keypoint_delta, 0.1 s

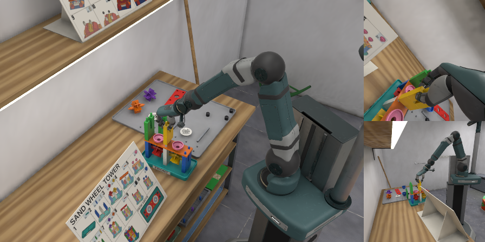R -32 1082 1199, 1 99 15, -88 -6 47, 13, tips 15 33 124, 21 60 125, 4 61 125. Base. Camera 1332, 2 66 75, 100 -3 0

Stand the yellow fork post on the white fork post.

R500502501488499503511501491t502520493i499486495m500494498 B500500500
